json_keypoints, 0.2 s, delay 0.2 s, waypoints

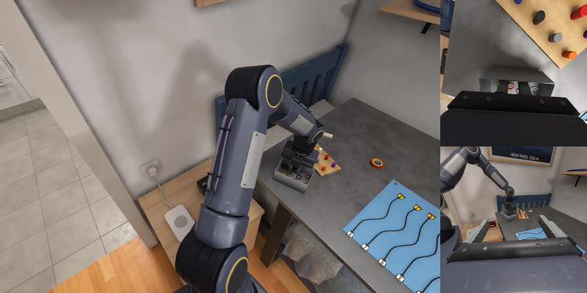R 417 -93 259, 24 97 -7, 96 -23 14, 110. L 519 402 16, 7 4 -100, 49 -87 0, 18. Camera 41 71 698, 31 61 -73, 88 -47 -2
{"right": {"points": [388.7, -209.5, 267.7, 354.7, -78.4, 250.6, 480.1, -108.1, 268.2]}, "left": {"points": [510.6, 397.3, 135.4, 528.7, 385.8, 15.8, 510.1, 419.1, 15.8]}}

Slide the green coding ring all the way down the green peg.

{"right": {"points": [388.6, -209.6, 267.8, 354.7, -78.5, 250.6, 480.0, -108.2, 268.3]}, "left": {"points": [510.2, 396.8, 143.3, 527.1, 388.6, 23.8, 511.9, 415.8, 23.8]}}
